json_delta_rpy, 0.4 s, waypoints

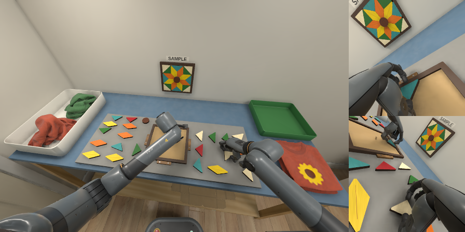R 436 -275 21, -1 0 -100, 92 39 0, 19, tips 17 22 108, 26 70 109, 6 44 68, -13 40 61. L 584 26 29, 0 1 -100, -100 -6 0, 25, tips 17 -18 108, 27 -75 109, 6 -43 73, -13 -40 65. Base. Camera 130 0 631, 68 0 -73, -1 -100 0

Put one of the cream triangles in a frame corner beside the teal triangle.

{"right": {"position": {"x": 5.2, "y": 10.6, "z": 22.3}, "rotation": {"roll": 0.0, "pitch": 0.1, "yaw": 0.0}, "grip": 0.04, "thumb": {"thumb_x": 0.7, "thumb_y": 5.4, "thumb_z": -1.5}, "index": {"index_x": -1.0, "index_y": -5.0, "index_z": -1.4}, "middle": {"middle_x": 0.0, "middle_y": 0.0, "middle_z": -4.4}, "ring": {"ring_x": 0.0, "ring_y": 1.0, "ring_z": -3.0}}, "left": {"position": {"x": 0.4, "y": 11.8, "z": 18.1}, "rotation": {"roll": 0.0, "pitch": 0.0, "yaw": 0.5}, "thumb": {"thumb_x": 0.0, "thumb_y": -0.1, "thumb_z": 0.0}, "index": {"index_x": 0.0, "index_y": 0.1, "index_z": -0.8}, "middle": {"middle_x": 0.0, "middle_y": -0.6, "middle_z": 2.0}, "ring": {"ring_x": -0.1, "ring_y": -0.3, "ring_z": 1.5}}}
